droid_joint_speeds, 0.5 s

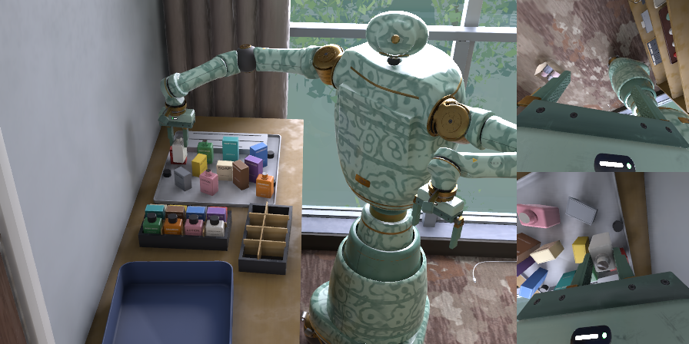R joints 65 73 -59 78 115 -106 -3, 462 -547 133, 0 0 -100, 63 -77 0, 37. L joints 36 99 -28 143 127 -102 80, 284 357 217, 0 0 -100, 0 -100 0, 110. Torso joints 327. Base. Camera 1517 1092 1352, -53 -62 -57, -76 65 0

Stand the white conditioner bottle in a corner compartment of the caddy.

[0.27, -0.12, -0.05, 0.36, 0.23, -0.41, 0.69, 0.70, 0.00, 0.00, 0.00, 0.00, 0.00, 0.00, 0.00, 0.00, 0.000, 0.000, 0.000, 0.000]
